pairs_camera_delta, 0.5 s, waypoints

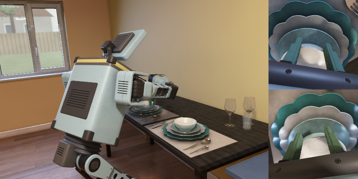R 149 112 1752, -3 96 29, -64 21 -74, 47. L 35 101 1844, 15 98 13, 63 -20 75, 47. Base. Camera 566, -7 -98 -21

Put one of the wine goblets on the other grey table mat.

R: position x=+7 y=-6 z=-10 grip=-1 | L: position x=-9 y=-9 z=+5 rotation rx=+0.0 ry=-0.2 rz=-0.2 grip=-1 | base forward=+0 left=+0 turn_left=+0.0
